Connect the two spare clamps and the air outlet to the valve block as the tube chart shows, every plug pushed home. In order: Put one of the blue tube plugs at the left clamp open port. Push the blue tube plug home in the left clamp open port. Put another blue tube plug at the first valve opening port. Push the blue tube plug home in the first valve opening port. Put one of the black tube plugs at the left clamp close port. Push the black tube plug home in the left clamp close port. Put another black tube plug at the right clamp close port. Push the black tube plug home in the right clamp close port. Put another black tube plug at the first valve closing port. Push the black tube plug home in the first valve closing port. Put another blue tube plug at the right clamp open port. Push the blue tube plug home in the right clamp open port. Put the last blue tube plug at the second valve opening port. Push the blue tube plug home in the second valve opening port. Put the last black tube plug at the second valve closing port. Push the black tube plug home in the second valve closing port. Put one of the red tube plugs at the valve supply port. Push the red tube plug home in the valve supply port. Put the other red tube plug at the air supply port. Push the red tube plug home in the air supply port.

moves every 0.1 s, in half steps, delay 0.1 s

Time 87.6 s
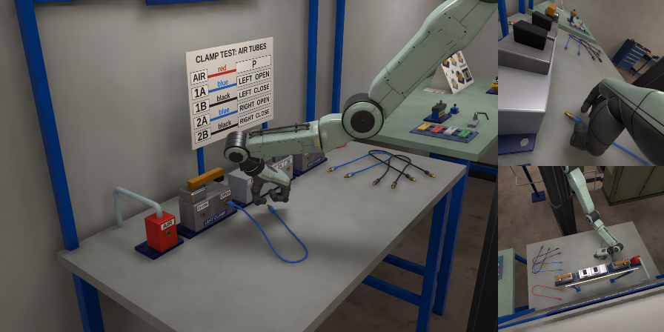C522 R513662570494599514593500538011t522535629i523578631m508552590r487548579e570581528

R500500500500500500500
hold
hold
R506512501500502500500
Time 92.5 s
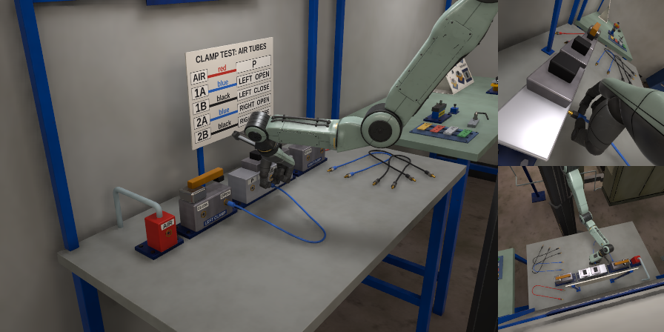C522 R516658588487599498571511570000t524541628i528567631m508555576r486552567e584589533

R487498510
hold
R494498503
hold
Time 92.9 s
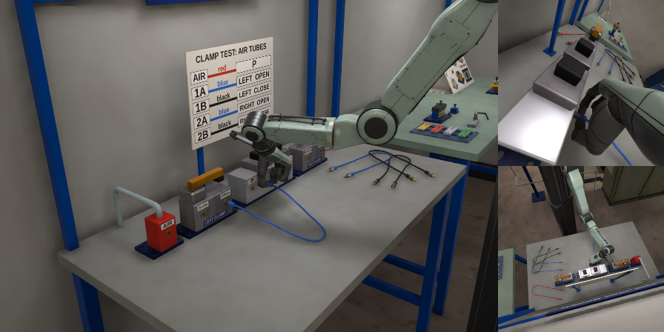C522 R514658590487599498571511570000t524542628i528567631m508555576r486552567e582587534

hold
R496498503t504515493i500486491
Rt502508497i499492496
R500500500t500501500i501500500
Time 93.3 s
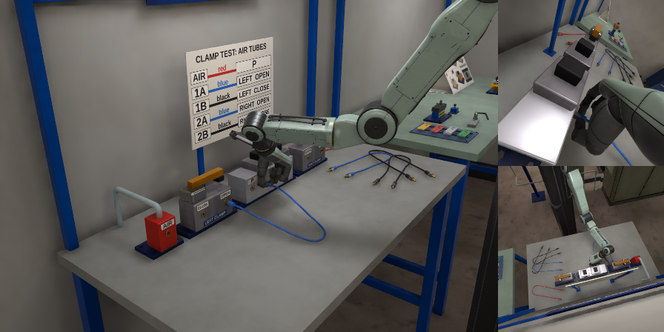C522 R514658590487599498571511570000t524541628i526567631m508555576r486552567e582587534

R505504495502500502500t500499500i501500500
R513508490505500505500i501500499
R518506485510500509500t500499499i500500499
R519506483510500509500t500499499i501501499
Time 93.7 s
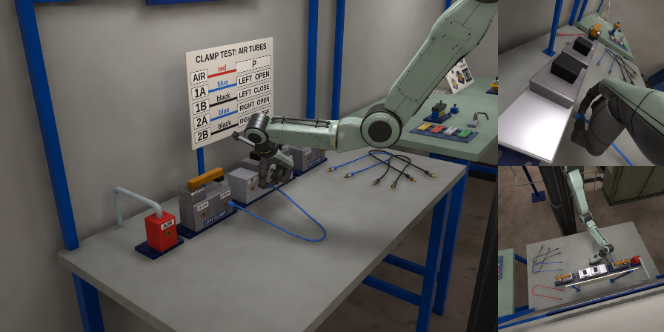C522 R515659589484599501570511570003t524539628i527569631m508555576r486552567e584589532

R516504485507500507500i501501500
hold
Rt499501500i498503500m500499506r500498505
R498500502t499501501m500498509r500499506
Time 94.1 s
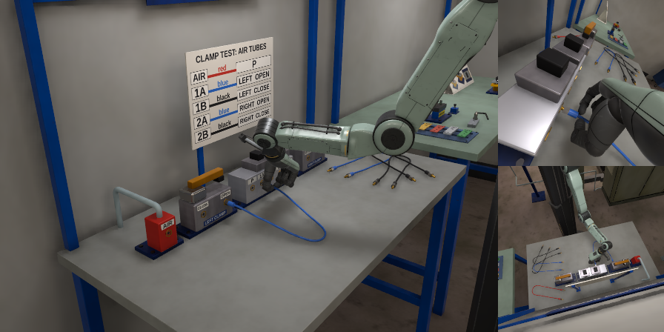C522 R518659586480598506570510571004t524539627i528570631m508554576r486552567e591593529

Rt499502501i498502500m500498509r500499506
Rt499503501i498496500m500499508r500498508
Rt500505500r500498507
Rt500505500i500495500
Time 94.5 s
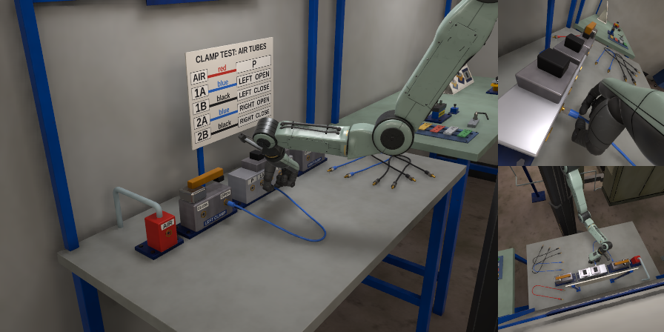C522 R518659587480598505570510571001t522541629i525570631m508552588r487549577e591593529

Rt500504500i501495500
Rt500503500i501495500
Rt500504500i500495500
Rt500501499i500499499
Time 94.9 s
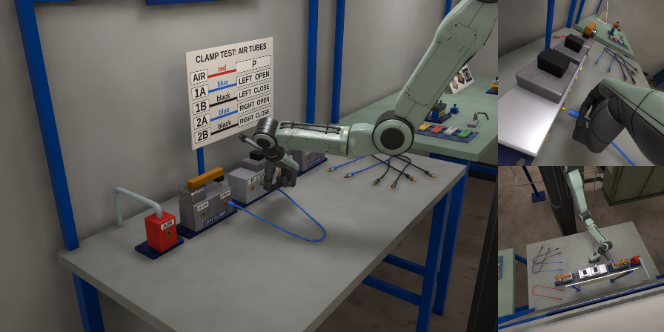C522 R518659587480598505570510571000t522544629i525566632m508552589r487548580e591593529

Rt501510495i502491495m500500498r500500498
Rt502518490i503483489m500500496r500500496
R498500500t503523486i504479485
Rt503521487i503480486m500500496r500500496
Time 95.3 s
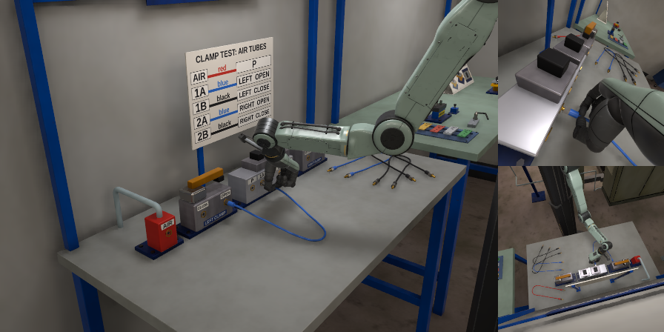C522 R518659587480598505570510571000t523546629i526564631m508552586r487548577e591593529

R498498502t502519489i503482488m500500496r500500497
R495498505t502515492i503486492m500500496r500500497
R491498508i503485491m500500496r500501497
R487496510t503517490i504483490m500500496r500501497
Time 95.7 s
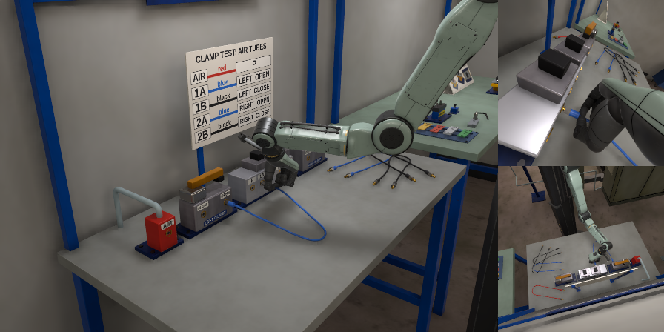C522 R517659587480598505570510571000t522547628i525564630m508552581r487548573e590593529

R484496513t503519488i504481488m500500496r500501497
R482498513t503521487i504480486m500501497r500501497
R480496513
R482498513m500502499r500501498
